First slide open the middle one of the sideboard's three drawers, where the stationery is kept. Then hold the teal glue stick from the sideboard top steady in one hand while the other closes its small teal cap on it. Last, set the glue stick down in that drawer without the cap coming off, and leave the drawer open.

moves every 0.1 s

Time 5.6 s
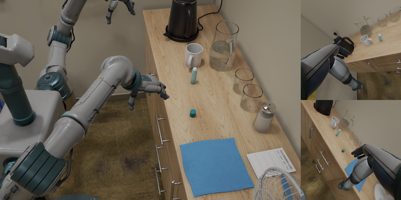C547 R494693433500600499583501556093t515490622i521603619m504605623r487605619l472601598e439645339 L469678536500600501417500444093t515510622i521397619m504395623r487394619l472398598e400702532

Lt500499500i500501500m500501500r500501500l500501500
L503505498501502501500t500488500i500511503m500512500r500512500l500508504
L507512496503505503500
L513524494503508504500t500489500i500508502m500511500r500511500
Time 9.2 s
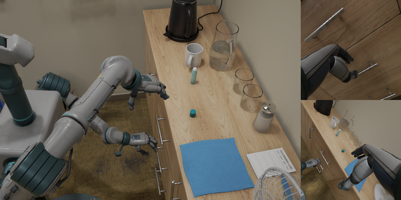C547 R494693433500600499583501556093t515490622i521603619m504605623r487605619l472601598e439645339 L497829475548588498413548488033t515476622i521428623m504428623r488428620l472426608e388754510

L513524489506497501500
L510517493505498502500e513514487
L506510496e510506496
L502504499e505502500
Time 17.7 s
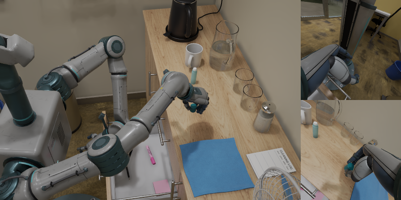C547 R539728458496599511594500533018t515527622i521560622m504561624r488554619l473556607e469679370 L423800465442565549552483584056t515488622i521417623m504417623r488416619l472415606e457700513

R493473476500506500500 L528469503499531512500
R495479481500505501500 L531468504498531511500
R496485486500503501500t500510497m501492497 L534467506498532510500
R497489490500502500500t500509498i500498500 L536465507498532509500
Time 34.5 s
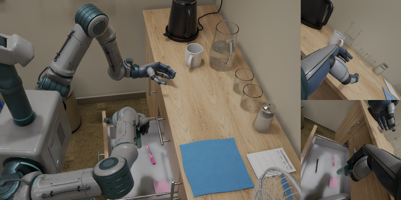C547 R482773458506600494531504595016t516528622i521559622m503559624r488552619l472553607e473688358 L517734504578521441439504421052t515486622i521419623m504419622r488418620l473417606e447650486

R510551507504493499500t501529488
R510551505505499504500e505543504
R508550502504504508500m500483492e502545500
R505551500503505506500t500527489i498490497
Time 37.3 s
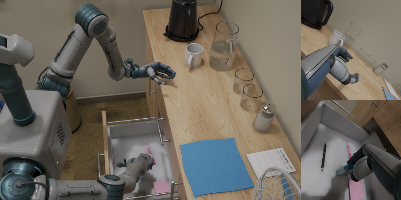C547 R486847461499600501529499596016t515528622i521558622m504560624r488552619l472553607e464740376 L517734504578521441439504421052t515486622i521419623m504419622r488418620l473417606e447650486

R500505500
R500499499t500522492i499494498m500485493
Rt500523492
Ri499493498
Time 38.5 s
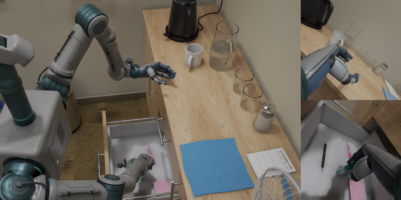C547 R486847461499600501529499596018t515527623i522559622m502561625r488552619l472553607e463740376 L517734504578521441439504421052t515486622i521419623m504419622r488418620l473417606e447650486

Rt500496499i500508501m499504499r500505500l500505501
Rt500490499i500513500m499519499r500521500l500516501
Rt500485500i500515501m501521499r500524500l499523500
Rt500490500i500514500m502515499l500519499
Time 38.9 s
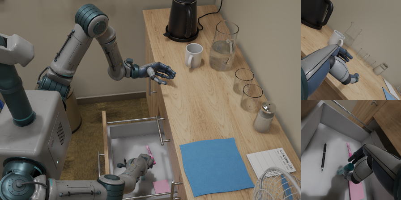C547 R486847461499600501529499596041t515518622i521572624m501576624r487569620l472568608e463740376 L517734504578521441439504421052t515486622i521419623m504419622r488418620l473417606e447650486

Ri500509499r500511500
Rm502500500r500506500l501508498
Rt500501500
Rl501503500
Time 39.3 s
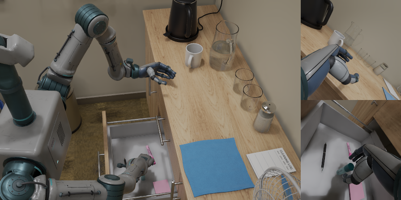C547 R486847461499600501529499596053t515513622i521581623m504581623r487581620l472582606e463740376 L517734504578521441439504421052t515486622i521419623m504419622r488418620l473417606e447650486

Rl500499500
R500493500l500499500
R500483500l500501500
R501471500
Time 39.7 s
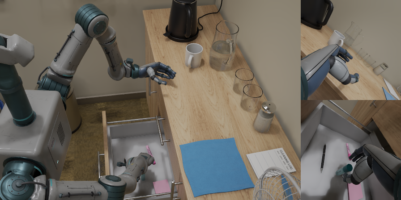C547 R486844461500600501530499596052t515514622i521581623m504581623r487581620l473582606e465738373 L517734504578521441439504421052t515486622i521419623m504419622r488418620l473417606e447650486

R500462501l500501500
R500455500e515473483
R499452500
R499450500
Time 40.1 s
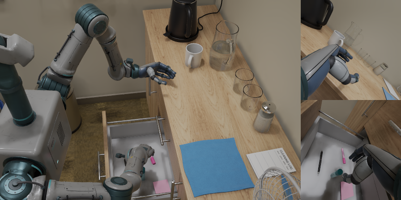C547 R486825461500600501530499595052t515514622i521581623m504581623r487581620l472583606e471727366 L517734504578521441439504421052t515486622i521419623m504419622r488418620l473417606e447650486

R499450501
R499453500e507465491
R499456500e505468492
R499461500e503471493
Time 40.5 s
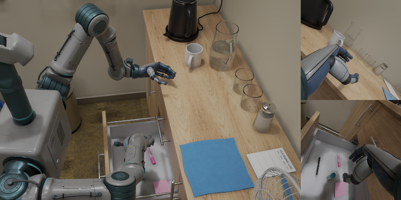C547 R486804461500600501530499595052t515514622i521581623m504581623r487581620l472583606e475711362 L517734504578521441439504421052t515486622i521419623m504419622r488418620l473417606e448650486

R499468500e502477495
R500476500
R499484501
R500490500
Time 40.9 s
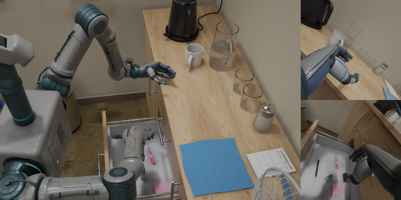C547 R486793461499600501530499595052t515514622i521581623m504581623r487581620l472583606e475703360 L517734504578521441439504421052t515486622i521419623m504419622r488418620l473417606e447650486

R500497500
hold
hold
hold
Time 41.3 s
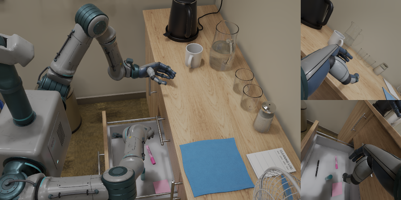C547 R486792461499600501530499595052t515514622i521581623m504581623r487581620l472583606e475703360 L517734504578521441439504421052t515486622i521419623m504419622r488418620l473417606e447650486

hold
hold
hold
hold
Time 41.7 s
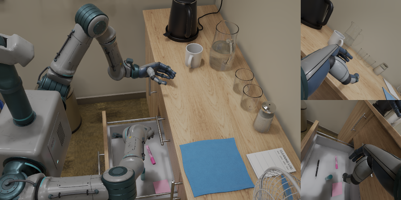C547 R486792461499600501530499595052t515514622i521581623m504581623r487581620l472583606e475703360 L517734504578521441439504421052t515486622i521419623m504419622r488418620l473417606e447650486

hold
hold
hold
hold
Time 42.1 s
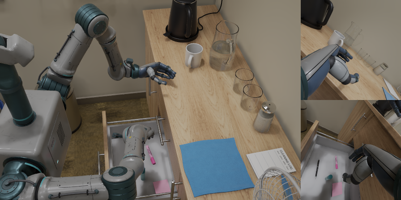C547 R486792461499600501530499595052t515514622i521581623m504581623r487581620l472583606e475703360 L517734504578521441439504421052t515486622i521419623m504419622r488418620l473417606e447650486

done
